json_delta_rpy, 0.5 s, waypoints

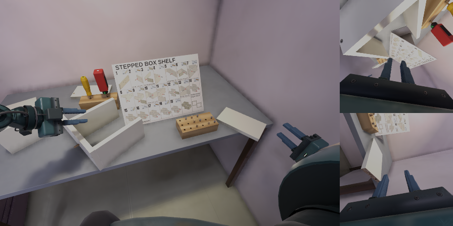R 321 -593 116, 100 -5 -2, 2 1 100, 44. L 592 101 201, 37 -76 -54, 77 -7 63, 23. Base. Head -22 42. Camera 107 -31 578, 69 -28 -67, -37 -93 0

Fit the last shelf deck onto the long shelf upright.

{"right": {"position": {"x": 41.2, "y": -8.0, "z": -101.8}, "rotation": {"roll": 0.5, "pitch": -0.7, "yaw": -0.3}}, "base": {"forward": 0.0, "left": -0.1, "turn_left": 0.0}}
